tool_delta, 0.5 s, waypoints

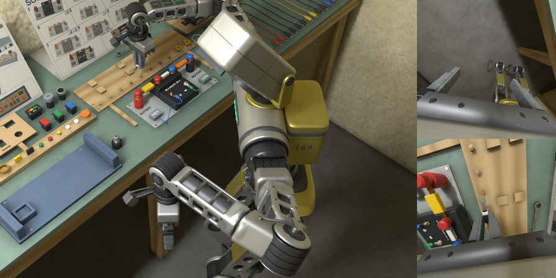R -188 1341 1462, -1 100 0, -73 -1 68, 11. L -50 1164 718, 0 100 0, -5 0 100, 110. Base. Camera 2279, 3 76 64, 100 -4 0

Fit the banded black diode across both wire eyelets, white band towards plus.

R479395476501500500490 L500500500
